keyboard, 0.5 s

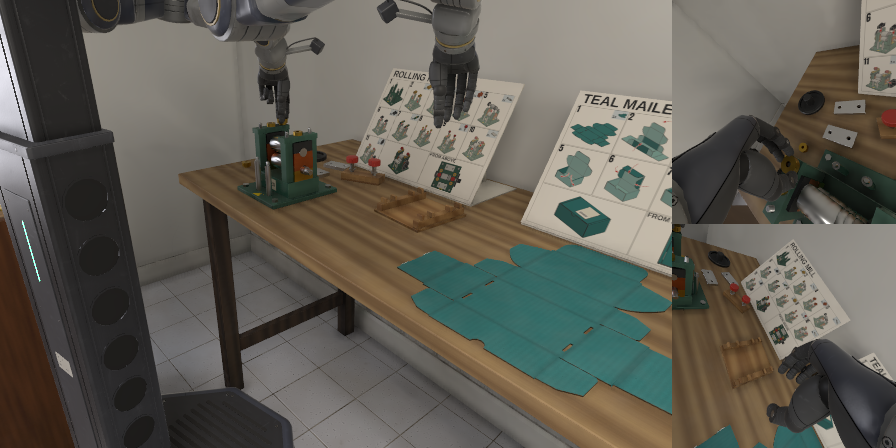R 183 165 833, 0 100 0, 27 0 96, 44, tips 15 17 124, 22 76 126, 4 76 126, -13 76 121, -27 78 109. L -133 235 1183, 0 100 0, 9 0 -100, 19, tips 15 -29 124, 24 -63 126, 6 -63 125, -10 -40 60, -21 -40 55. Base. Camera 411, 0 41 91, 100 0 0

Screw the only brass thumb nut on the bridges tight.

L> d1 k1 e48 x15 thumb 0 -3 -1 index 0 1 -1 ring 0 -1 -2 little -1 -2 -4
